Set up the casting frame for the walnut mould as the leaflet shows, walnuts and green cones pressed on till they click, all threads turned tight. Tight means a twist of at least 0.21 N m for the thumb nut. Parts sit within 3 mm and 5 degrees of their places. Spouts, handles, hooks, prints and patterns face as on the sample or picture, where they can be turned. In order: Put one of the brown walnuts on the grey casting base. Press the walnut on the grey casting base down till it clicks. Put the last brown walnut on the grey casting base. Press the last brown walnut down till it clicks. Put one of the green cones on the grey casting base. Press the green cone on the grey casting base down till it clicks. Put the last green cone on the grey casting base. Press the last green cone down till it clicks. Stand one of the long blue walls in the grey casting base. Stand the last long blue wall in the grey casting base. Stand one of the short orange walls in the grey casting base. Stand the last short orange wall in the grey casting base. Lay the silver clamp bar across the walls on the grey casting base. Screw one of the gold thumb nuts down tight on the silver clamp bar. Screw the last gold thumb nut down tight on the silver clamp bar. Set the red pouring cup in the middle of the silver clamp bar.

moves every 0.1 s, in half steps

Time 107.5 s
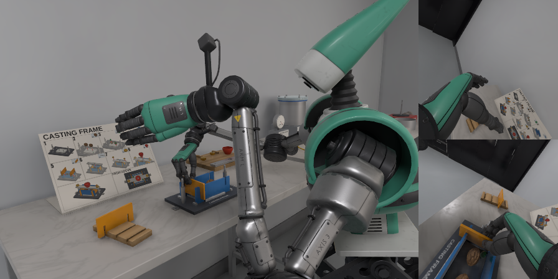C512 R478593510514596478429494430001t515537625i523554625m505553626r490543556l478541551e564576547 L465521409456523587587486548096t515512623i521394624m504394625r487393622l472396602e521585348

R500510500
R500510500
R500510500
R500510500
R500510500
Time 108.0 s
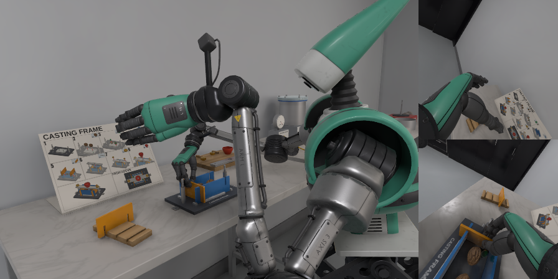C512 R477596510514596478429494430001t515537625i523554625m505553626r490543556l478541551e565577547 L465521409456523587587486548096t515512623i521394624m504394625r487393622l472396602e521585348

R500510500
hold
R500502500
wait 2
Rt500510497i499495498m500495498
R500498500t500502500i500499500m500499500
R500500500t500499500i500501500m500501500
Rt500499500i500502500m500502500
R500502500t500498499i500502499m500502499
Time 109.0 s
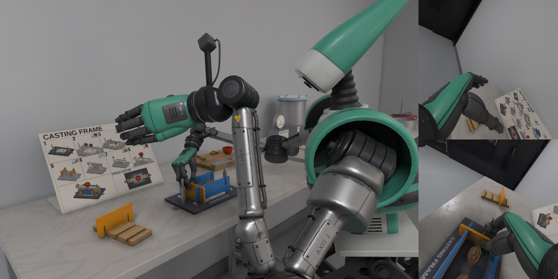C512 R477597510514596478429494430004t515535625i523555626m505554626r490543556l478541551e565577547 L465521409456523587587486548096t515512623i521394624m504394625r487393622l472396602e521585348

Rt500498500i500503500m500503500
Rt500494500i500506500m500507500r500498502l500499501
Rt500496500r500499504l500499503
Rt500499500r500497505l501498506
R500498500r500499506
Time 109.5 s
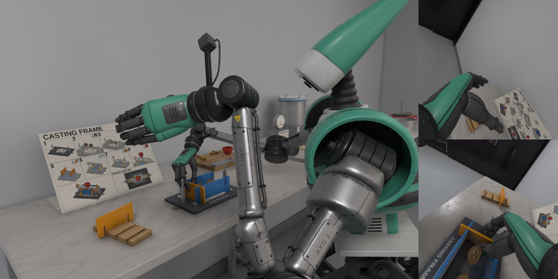C512 R477598510514596478429494430016t515530625i523561625m506561626r490541559l478540554e565577547 L465521409456523587587486548096t515512623i521394624m504394625r487393622l472396602e521585348

R500486500t500498500i501504500m501504500r500500504
R500466500r500500504l500500502
R497442497499502501500r500500502l500500502
R495424494499506501500i500501500r500500502
R484424482499516499500r500500502l500500502
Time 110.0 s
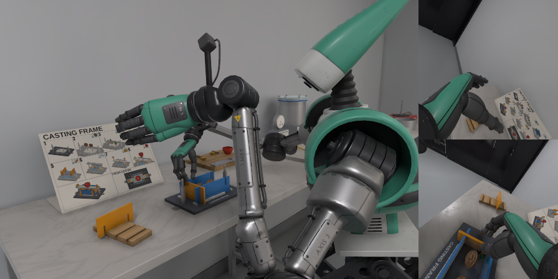C512 R477588510513596477428493431021t514529625i524565625m506565626r490540565l479539558e563574547 L465521409456523587587486548096t515512623i521394624m504394625r487393622l472396602e521585348

R469438469499526499500
R458462457496534498500
R454484455494538500500
R454500452493538498500
R456508454494538497500
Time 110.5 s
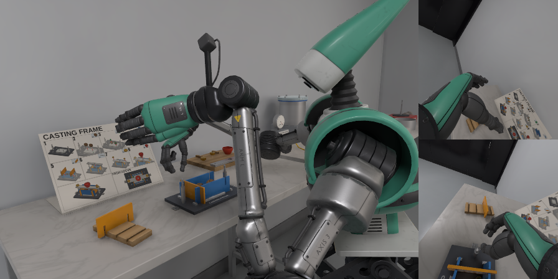C512 R467579500508595470412493454021t515529625i524565625m506565626r490540566l478539560e557572544 L465521409456523587586486548096t515512623i521394624m504394625r487393622l472396602e521585348

R454512452496540498500
R453512454494540500500
R453512454494540500500
R454510455494540500500
R456512454496538498500
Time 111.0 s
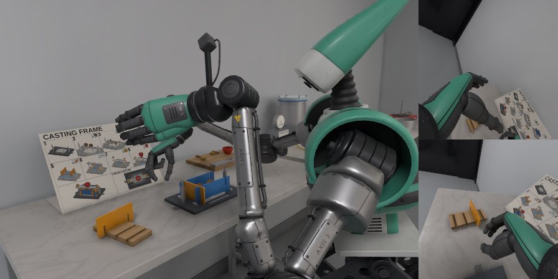C512 R455582488499593464401494487021t515529625i524565625m506565626r490540566l478539560e551574537 L465521409456523587586486548096t515512623i521394624m504394625r487393622l472396602e521585348

R454510452496538498500
R454512452496540498500
R454512452494540500500e468496459
R456510454494540500500
R456508454494540500500
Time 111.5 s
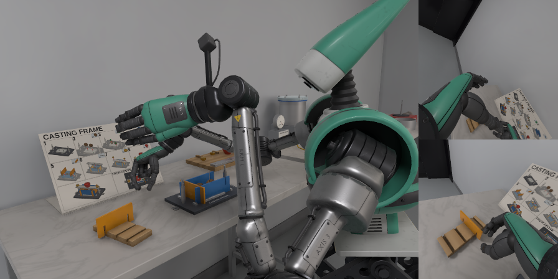C512 R442585476488592462402496520021t515529625i524565625m506565626r490540566l478539560e543573527 L465521409456523587586486548096t515512623i521394624m504394625r487393622l472396602e521585348

R454510452496540498500
R454512452496538498500
R458510457496536498500
R465510461496532498500
R475504472497524500500
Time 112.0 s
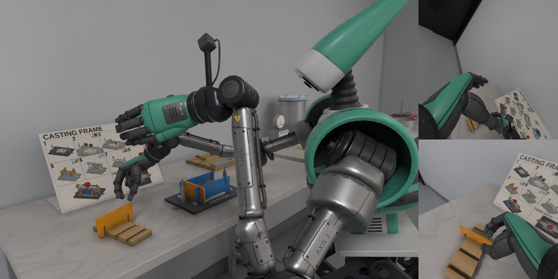C512 R431588465478590463413499550021t515529625i524565625m506565626r490540566l478539560e534571511 L465521409456523587586486548096t515512623i521394624m504394625r487393622l472396602e521585348

R483504481497516500500
R490502492
hold
R500498500
hold
hold
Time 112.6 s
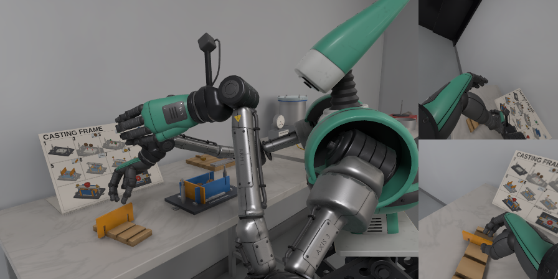C512 R429588462476590464417500556021t515529625i524565625m506565626r490540566l478539560e533569507 L465521409456523587587486548096t515512623i521394624m504394625r487393622l472396602e521585348

hold
R494512503503502500500
R487526506
R487534504503500500500
R491534502
R496532501
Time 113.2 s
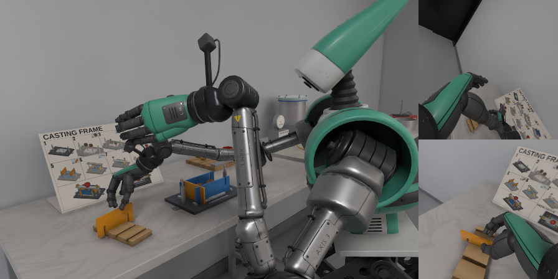C512 R426594463476591466417499556021t515529625i524565625m506565626r490540566l478539560e533570505 L465521409456523587586486548096t515512623i521394624m504394625r487393622l472396602e521585348

R499526501t500504500i500498500m500496500
R501518501t500506500i500496500m500494500
Ri500496500m500494499
R500502500t500506499i500495500m500494499
R500500500t500505500i500495500m500494500
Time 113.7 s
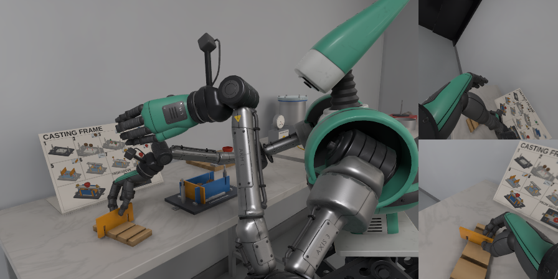C512 R426598463476591466417499556010t515535625i524561625m506559625r490540566l478539560e533572505 L465521409456523587587486548096t515512623i521394624m504394625r487393622l472396602e521585348

Rt500505500i500495500
Ri500495500m500495500
Rt500499500i500495500m500500499
Ri500495500
Rt501507498i499499499m499497498
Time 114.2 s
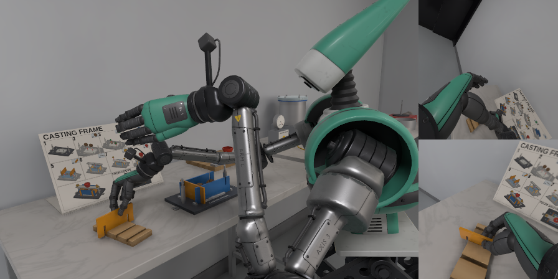C512 R426598463476591466417499556004t515535625i524554626m507555625r490540566l478539560e533572505 L465521409456523587587486548096t515512623i521394624m504394625r487393622l472396602e521585348

Rt501514496i499497498m499493498r500500498l501500498
Rt502520493i498495497m499491497r500500497
Ri498493497l501500497
Rm500491496r500500497l501500497
R500490500t501516494r500500497
